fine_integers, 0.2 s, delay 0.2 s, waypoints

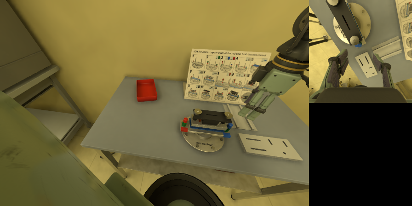R 620 -94 1055, 0 1 -100, 100 -3 0, 70. Base. Head 33 45. Camera 224 44 1330, 59 39 -71, 55 -84 0
62042,-9417,105487,-22534,-21848,-95,6975,0,0,0,5777,7854

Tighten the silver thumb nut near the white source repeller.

63564,-12483,105487,-22453,-21937,14,6983,0,46,4,5751,7856
